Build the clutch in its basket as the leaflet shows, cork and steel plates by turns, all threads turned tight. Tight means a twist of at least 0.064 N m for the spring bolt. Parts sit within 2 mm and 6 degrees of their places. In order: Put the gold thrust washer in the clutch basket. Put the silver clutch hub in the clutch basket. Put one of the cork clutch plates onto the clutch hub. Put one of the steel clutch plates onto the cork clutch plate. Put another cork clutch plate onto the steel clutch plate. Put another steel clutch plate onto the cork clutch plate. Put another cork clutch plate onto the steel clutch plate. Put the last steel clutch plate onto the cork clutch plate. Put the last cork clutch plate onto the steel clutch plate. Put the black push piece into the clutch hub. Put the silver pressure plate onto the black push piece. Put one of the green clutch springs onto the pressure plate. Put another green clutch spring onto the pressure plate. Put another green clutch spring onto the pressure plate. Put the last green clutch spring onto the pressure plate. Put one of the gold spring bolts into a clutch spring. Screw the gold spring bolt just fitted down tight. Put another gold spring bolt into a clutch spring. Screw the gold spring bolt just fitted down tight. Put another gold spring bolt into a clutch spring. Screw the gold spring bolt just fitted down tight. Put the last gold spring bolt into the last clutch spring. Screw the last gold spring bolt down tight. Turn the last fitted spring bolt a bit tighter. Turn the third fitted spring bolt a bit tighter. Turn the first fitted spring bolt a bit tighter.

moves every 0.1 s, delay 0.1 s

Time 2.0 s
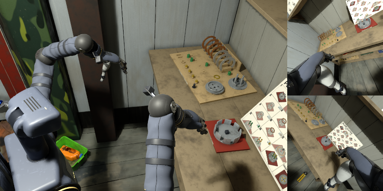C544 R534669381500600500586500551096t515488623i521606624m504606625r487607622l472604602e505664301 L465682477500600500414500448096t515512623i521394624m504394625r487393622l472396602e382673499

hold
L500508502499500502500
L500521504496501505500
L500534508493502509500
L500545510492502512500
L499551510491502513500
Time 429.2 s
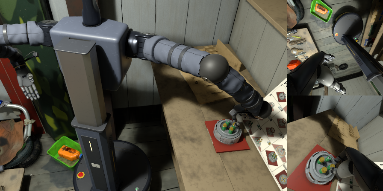C544 R607726442499600499508501600001t515535624i516557625m506545563r490541556l478542551e554622410 L355722496560509421510401496096t515512623i521394624m504394625r487393622l472396602e316634479

hold
R501501499500501500500
hold
Rt500508498i501492497
Rt500503499i500497499
R500500499500495499500t500499500i500501500
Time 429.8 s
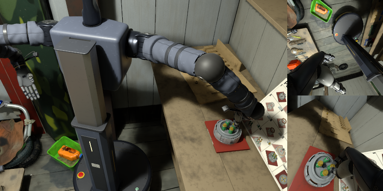C544 R607726442499600500517500599001t515535624i516557625m506545562r490543556l478542551e553621409 L355722496560509421510401496096t515512623i521394624m504394625r487393622l472396602e316634479

R500501499500478499500t500498500i500502500
R500501500499460500500t500496500i500503500
R500501500499453500500t500495500i499503500e527515519
R500501500500452501500t500497500i499504500m500499505r500498504l500499504
R500500500500452501500i499503499m500499504l500499503
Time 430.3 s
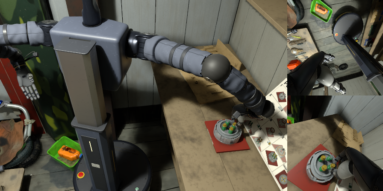C544 R607726442501600500458501591008t515530624i515563626m506545563r490543556l478542551e563627417 L355722496560509421510401496096t515512623i521394624m504394625r487393622l472396602e316634479

R500500500499452500500m500499507r500498507l501498506
R499500501499452500500i500499500l500499503e519506522
R499500501499452500500m500501504r500500504l500500503
R500500500499452500500m500501503r500500502l500500502
R500500500500452500500r500500502
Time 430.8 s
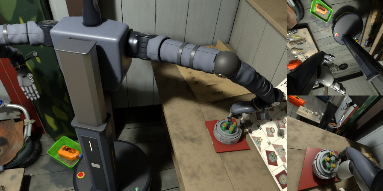C544 R607726442501600500402501521009t515530624i515564626m507544571r490540564l478540557e573629429 L355722496560509421510401496096t515512623i521394624m504394625r487393622l472396602e316634479

R499500500500452500500m500500502r500500502e505498507
R499500500499453500500l500500501
R500500501499453500500m500500501
R500500500499452500500m500499501
R500500500500452500500e495490496
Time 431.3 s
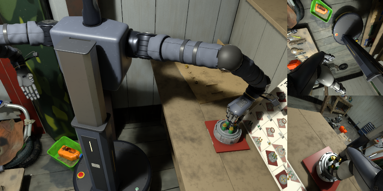C544 R607726442500600500425500434009t515530624i515564626m507544573r490540566l478540559e574625431 L355722496560509421510401496096t515512623i521394624m504394625r487393622l472396602e316634479

R500500500500453500500
R501500500500453499500
R500500499500456499500e491486493
R500500501500473500500
hold
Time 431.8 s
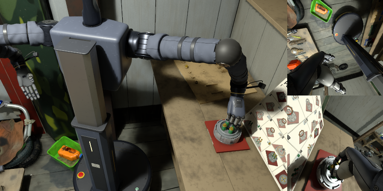C544 R606726442500600501501501400008t515530624i515563626m507543574r490540566l478540559e570619428 L355722496560509421510401496096t515512623i521394624m504394625r487393622l472396602e316634479

hold
R500500499500500500500
hold
Rt500505500i501495500
R500500500
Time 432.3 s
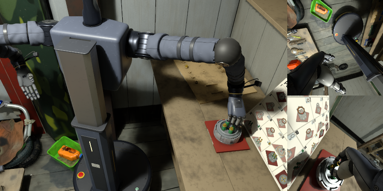C544 R607726442500600501504501400008t515530624i515563626m507543574r490540566l478540559e569619428 L355722496560509421510401496096t515512623i521394624m504394625r487393622l472396602e316634479

Rt500505500i501494500
R501500500500501500500t500499500i500494500
Rt500503499i500497499
R500501499t501508497i501494497m500500499r500500499l501500499
R500501500500511500500t501510497i501494497m500500497r500500497l501500498
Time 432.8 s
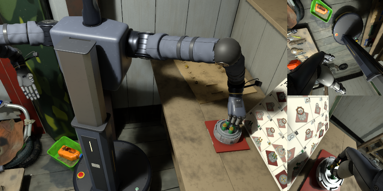C544 R607726442500600501503501400003t515532625i516557626m507543574r490540566l478540559e570619428 L355722496560509421510401496096t515512623i521394624m504394625r487393622l472396602e316634479

R500500500500531500500t501510498i501494498l501500497
R500500500500544500500t501511497i501493498m500500497r500500497e508516505
R500501500500548500500t502511497i501492498m500500497r500500497l500500498
R500501500500548500500t504512497i502490497m500500497r500500497l500500498
R500500500500548501500e505511504
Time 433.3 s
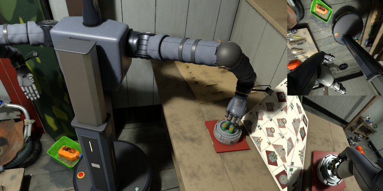C544 R607726442501600500439501420001t513534624i516556625m507543569r490540562l479540555e573625431 L355722496560509421510401496096t515512623i521394624m504394625r487393622l472396602e316634479

R500501500500548501500t504512496m500500497r500500497l500501498
R500501500500548500500e500509497
R501501499500548500500i501490496m500500497r500501497l500501498
R501501499501549500500
R501500499500549499500m500501498l500501498e491503485
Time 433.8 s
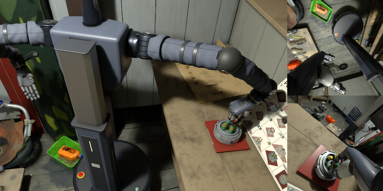C544 R606726442500600499400500500000t514535624i516557625m507544565r491541558l478541552e573629429 L355722496560509421510401496096t515512623i521394624m504394625r487393622l472396602e316634479

R501500499500548499500t504511497m500501498r499501499
R501501499500548499500
R501500499500549499500
R501500499501549499500r500502499e475493473
R501501499501549500500
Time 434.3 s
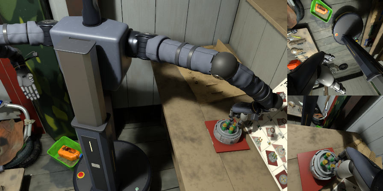C544 R607726442500600499441501580001t515535624i516557625m507545563r490542556l478542551e564627418 L355722496560509421510401496096t515512623i521394624m504394625r487393622l472396602e316634479

R501500498500548500500
R501500498500548499500
R500500498500538499500
R500500498500518499500
hold
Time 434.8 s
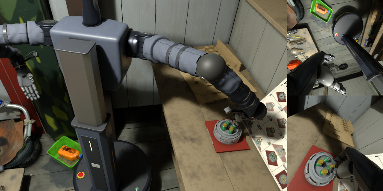C544 R607726442499600500513500599001t515535624i516557625m507545563r490543556l478542551e554622410 L355722496560509421510401496096t515512623i521394624m504394625r487393622l472396602e316634479

hold
R501500499499500500500
hold
hold
R500500498500499500500t501505498i501494498
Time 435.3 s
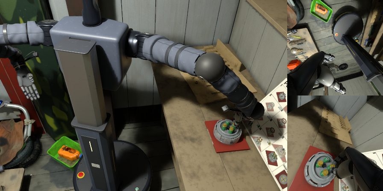C544 R607726442499600500517500598001t515535624i516557625m507545563r490543556l478542551e553621410 L355722496560509421510401496096t515512623i521394624m504394625r487393622l472396602e316634479

R500500498500495499500t500501500i500499500
R500500499500478499500t500498500i500501500e510509505
R500501499499460500500t500497500i500502500
R501501500499453500500t500496500i500503499
R500501500500452500500e526514521
